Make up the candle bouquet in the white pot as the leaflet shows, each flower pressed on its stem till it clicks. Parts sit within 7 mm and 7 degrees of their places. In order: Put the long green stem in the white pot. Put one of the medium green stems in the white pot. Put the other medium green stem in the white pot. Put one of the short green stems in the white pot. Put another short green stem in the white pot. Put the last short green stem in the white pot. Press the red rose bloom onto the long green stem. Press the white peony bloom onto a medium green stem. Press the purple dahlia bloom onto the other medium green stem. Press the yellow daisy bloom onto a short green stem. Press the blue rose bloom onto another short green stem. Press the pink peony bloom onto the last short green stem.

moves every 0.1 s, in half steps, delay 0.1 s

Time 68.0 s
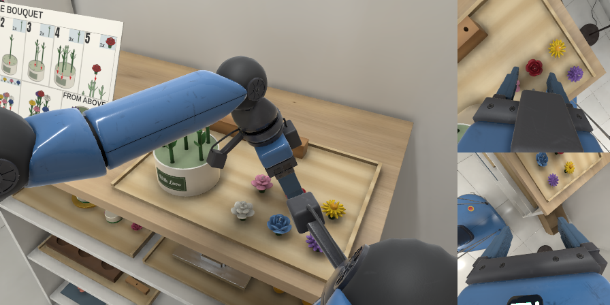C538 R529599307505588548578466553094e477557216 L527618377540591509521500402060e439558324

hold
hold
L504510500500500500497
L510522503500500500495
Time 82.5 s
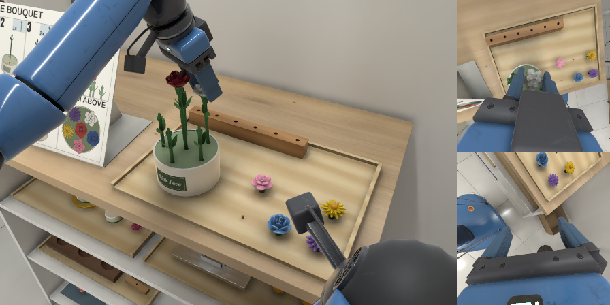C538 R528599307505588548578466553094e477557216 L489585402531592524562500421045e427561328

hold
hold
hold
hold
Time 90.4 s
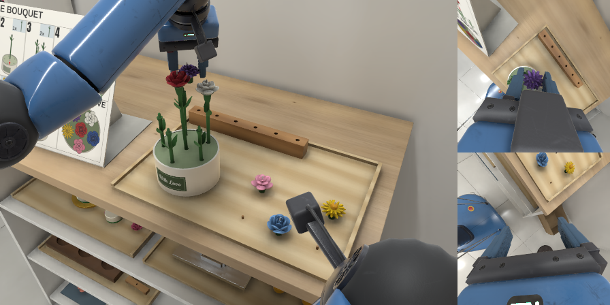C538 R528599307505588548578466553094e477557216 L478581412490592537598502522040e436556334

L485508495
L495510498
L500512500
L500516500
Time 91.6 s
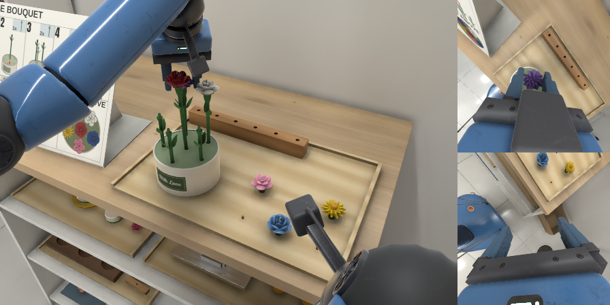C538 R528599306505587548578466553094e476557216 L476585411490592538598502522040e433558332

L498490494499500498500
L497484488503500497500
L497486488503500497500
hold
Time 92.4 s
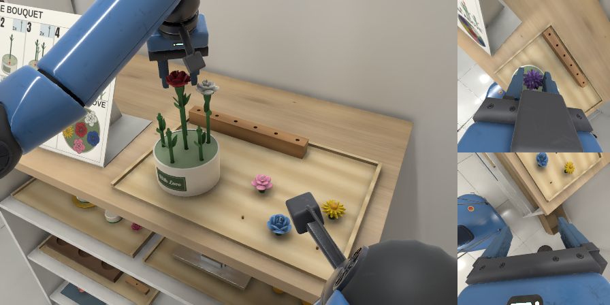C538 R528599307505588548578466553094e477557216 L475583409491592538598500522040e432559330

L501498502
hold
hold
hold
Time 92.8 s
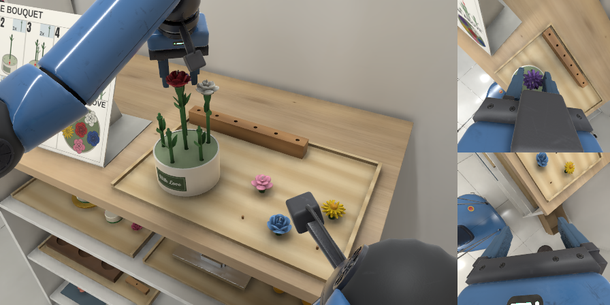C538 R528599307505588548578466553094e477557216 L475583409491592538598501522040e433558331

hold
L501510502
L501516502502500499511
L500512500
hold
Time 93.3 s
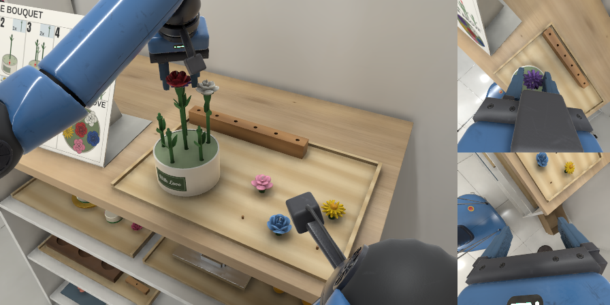C538 R528599307505588548578466553094e477557216 L475585409491592538598501522040e432559330

hold
hold
hold
hold
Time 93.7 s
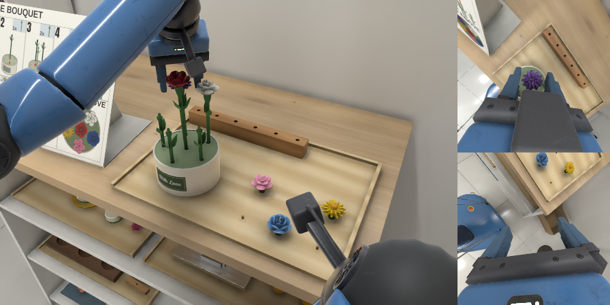C538 R528599307505588548578466553094e477557216 L475585409491592539598500522051e432559330

hold
L499500498
hold
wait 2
L501482493
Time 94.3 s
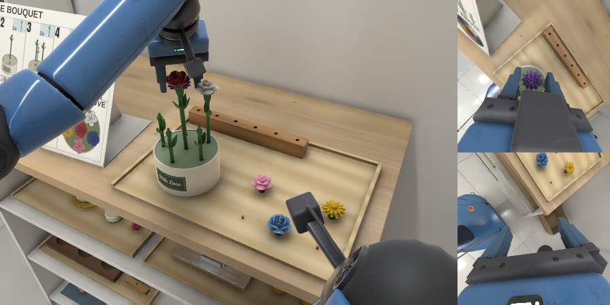C538 R528599307505588548578466553094e477557216 L475585409491592539598500522051e432559329

L506462487
L523446493500510500500
L545442504500520500500
L561454517500528500500
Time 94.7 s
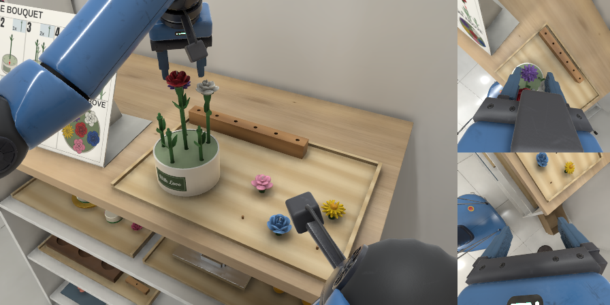C538 R528599307505588548578466553094e477557216 L479576408494592539599500517051e434558331

L568472520500534500503
L571492504500536500500
L571512483500536500500
L568528460499536498500
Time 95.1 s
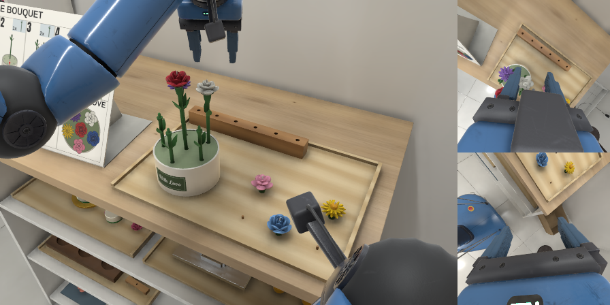C538 R529599307505588548578466553094e477557216 L494572410503592539600500491052e441553336

L566538444501536497500
L561546432502536499500
L560552429500534500500
L561558432499534498500
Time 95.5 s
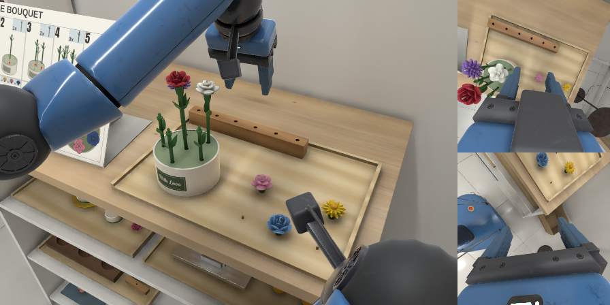C538 R528599307505588548578466553094e477557216 L509581397514592537593500464054e442555329

L561562437501534497503
L560566439500536500500
L561568441500536500504
L560570446501536497500
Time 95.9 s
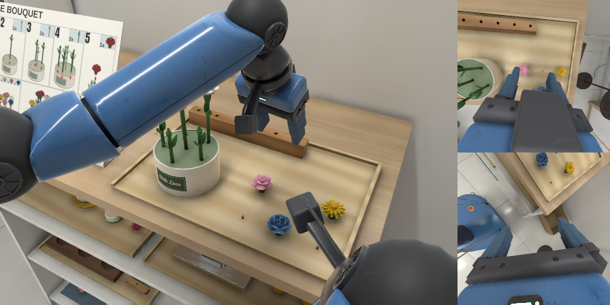C538 R528599307505588548578466553094e477557216 L522596383523592532580500440058e442558323

L559572448499536498500
L557570454499534498500
L553564460501532497500
L541552468500526500500
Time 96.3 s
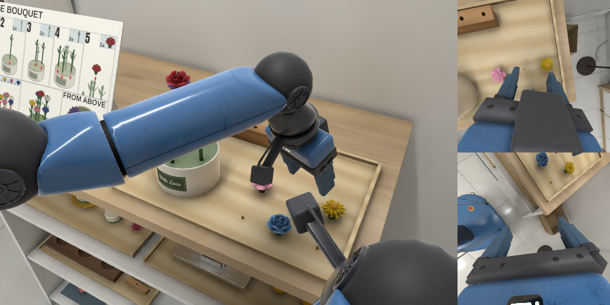C538 R528599307505588548578466553094e477557216 L535612372532591525562500421058e445557321

L527536481500518500500
L514516492
L503504497
hold
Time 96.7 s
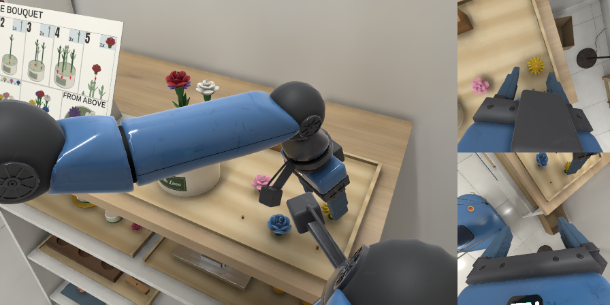C538 R529599307505588548578466553094e477557216 L541618368535591522553500415058e449555321

hold
L505510502
L511522506500500500497
L516528509
L516530509
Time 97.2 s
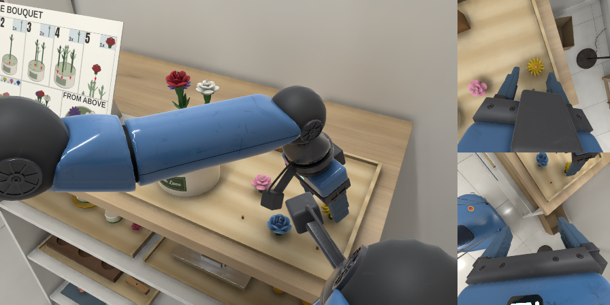C538 R528599307505588548578466553094e476557216 L542621368535591522553500415058e450554322

L516528507
L513524506500500500460
L508512503500500500460
L503504501500500500460
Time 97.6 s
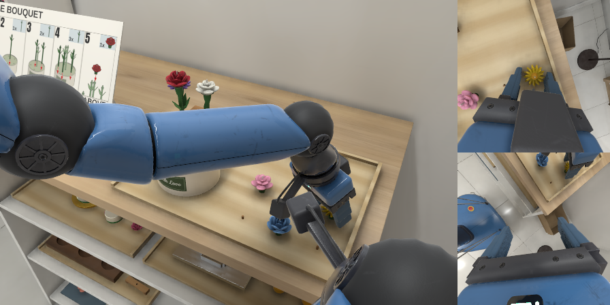C538 R528599307505588548578466553094e477557216 L545627370534591522553500415042e456549324

L500502500500500500490
L500502500500500500490
L500502500500500500490
hold
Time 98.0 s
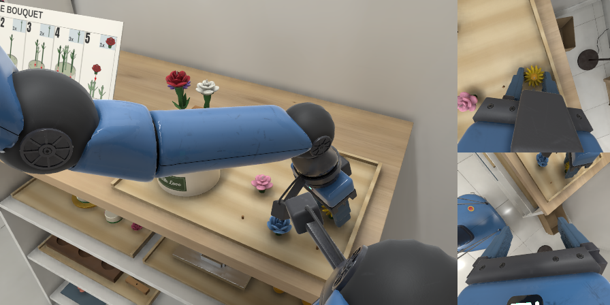C538 R528599307505588548578466553094e476557216 L546627370535591522553500415040e457549325

hold
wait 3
L500484500
L496464500
L475446503
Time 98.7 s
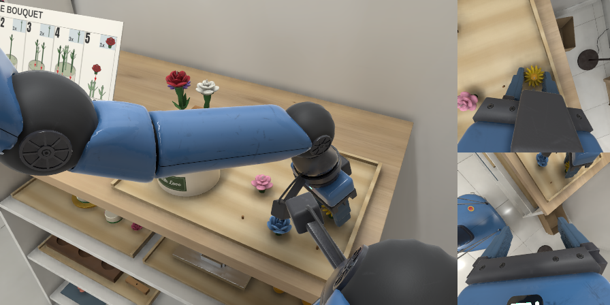C538 R528599307505588548578466553094e477557216 L545626370535591522553500415040e456550324

L448436506
L425440506
L410448506
L404454508
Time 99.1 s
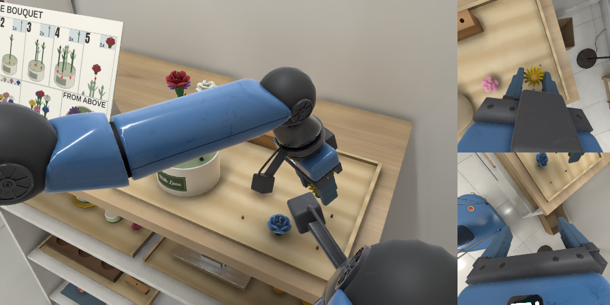C538 R529599307505588548578466553094e477557216 L535613371535591522553500415040e444557321

L404458508
L403460506
L402462507
L400462508
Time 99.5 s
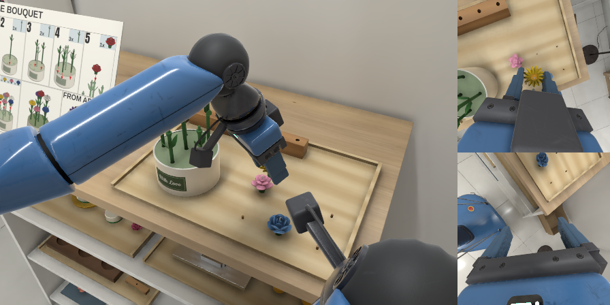C538 R528599307505588548578466553094e476557216 L514603372535591522553500415040e428563315

L399462506
L400464510500502500500
L401466516
L403468526
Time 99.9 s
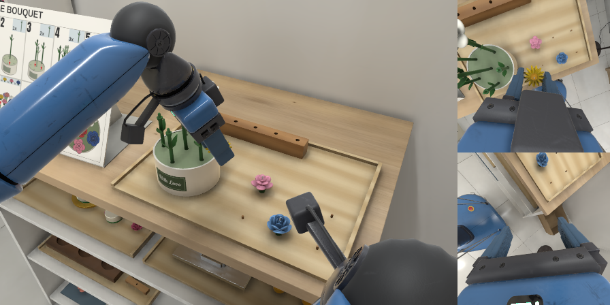C538 R528599307505588548578466553094e476557216 L492595374536591521552500415040e416566309

L408470539
L418476559
L430484573
L450490585501502502500
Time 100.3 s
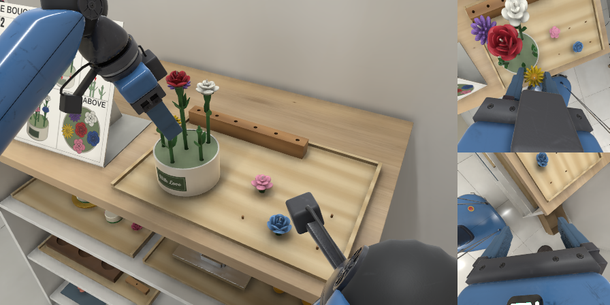C538 R528599307505588548578466553094e476557216 L472588382536591521552500414040e412567308

L467498589
L482502574
L493502552
L497500525
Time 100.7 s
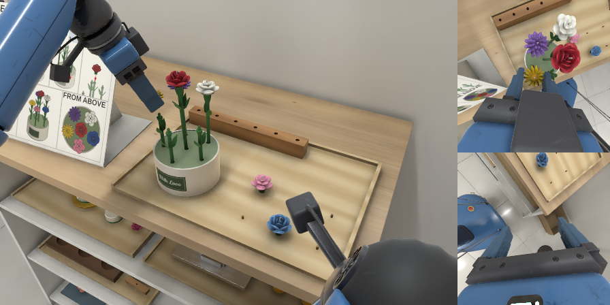C538 R528599307505588548578466553094e476557216 L464588400535591520551500414040e415565320

L498498505
hold
L500498500500502500500
hold
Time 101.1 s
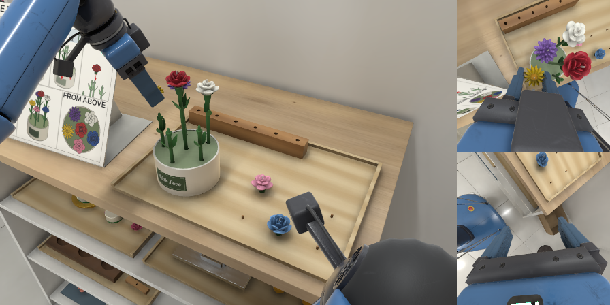C538 R528599307505588548578466553094e477557216 L463588403535591521551500414040e416564322

hold
hold
hold
L506502489
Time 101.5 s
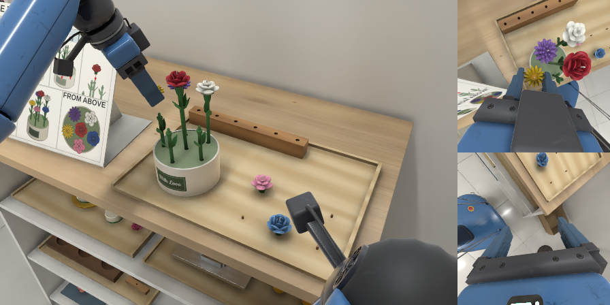C538 R528599307505588548578466553094e477557216 L463588404535591520550500413040e416564322

L511504478
L512506476502500499500
L511506478
L507508486
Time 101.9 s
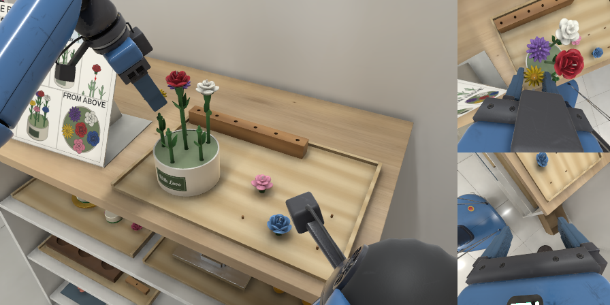C538 R528599307505588548578466553094e477557216 L465589400535591521550501413040e415565319

L503510497
L500514500
L498516501
L500522500
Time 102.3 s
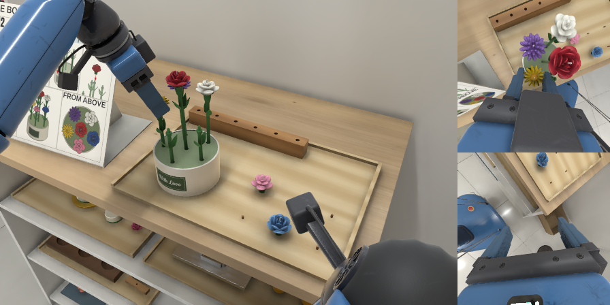C538 R528599307505588548578466553094e477557216 L466591399536591521550501413040e415565318

L500526500
L499524498
L497528499
hold
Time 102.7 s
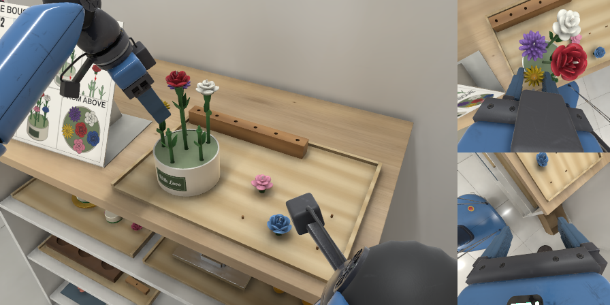C538 R528599306505587548578466553094e477557216 L466593399537590522550501413040e414565317

L498524501
L498514501
L500500500
L500492500
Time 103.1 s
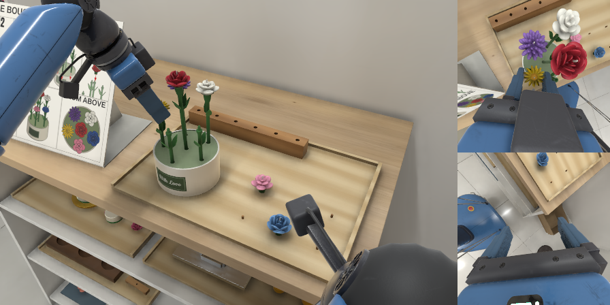C538 R528599306505588548578466553094e476557216 L466593398537590522550501413040e414565316

L497484499
L497486499498500501500
hold
L499498498
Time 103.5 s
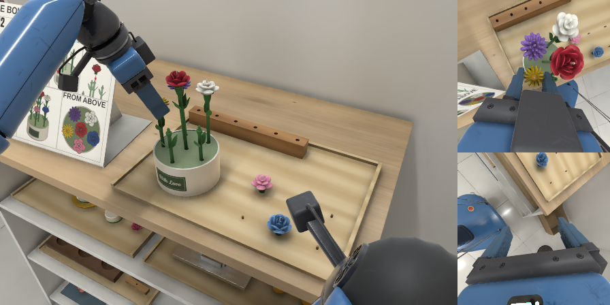C538 R528599307505588548578466553094e477557216 L466591399536591521550500414040e415565318

hold
hold
L499508498
L499516498500500500511
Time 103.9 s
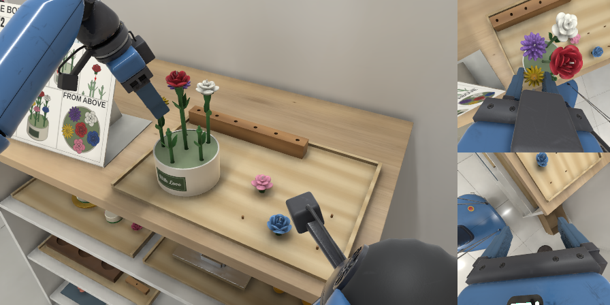C538 R528599307505588548578466553094e477557216 L466591399536591521550500414040e415565318

L499512498
hold
hold
hold
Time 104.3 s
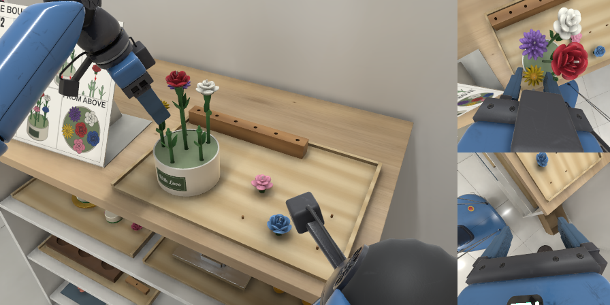C538 R528599307505588548578466553094e477557216 L466593398536591521550500413051e415565317

hold
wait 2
L500498500
hold
hold
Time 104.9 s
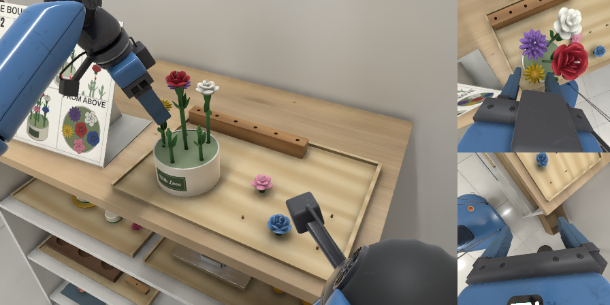C538 R528599307505588548578466553094e477557216 L466593398536591521550500414051e415565317

hold
L495484498
L491466488
L497458467500498500500
L509462447498496501503
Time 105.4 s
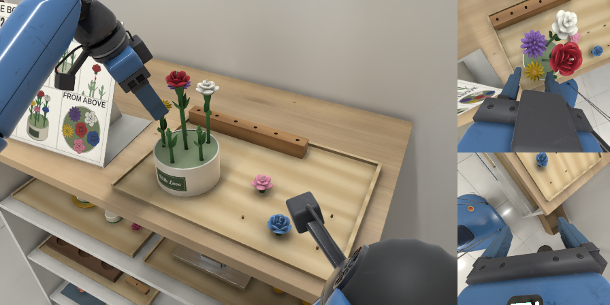C538 R528599307505588548578466553094e477557216 L465589398536591521550500414051e415565317

L531482432499494503500
L554506425499494503505
L567528430498494501500
L572542443500494500500
